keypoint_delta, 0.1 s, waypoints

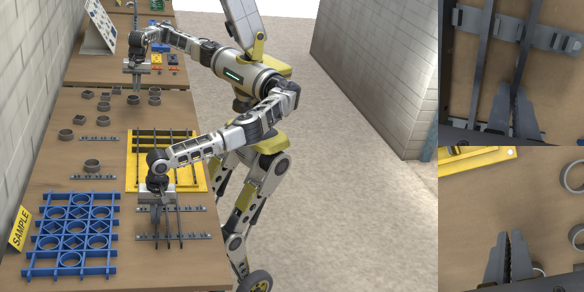R -260 823 1810, 0 100 0, -99 0 -14, 4. L -103 956 1152, -1 100 0, -99 -1 -14, 6. Base. Camera 975, 5 51 86, 100 -10 0

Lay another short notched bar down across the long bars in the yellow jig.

R499500501507500499498500497 L499481500508500501496500499
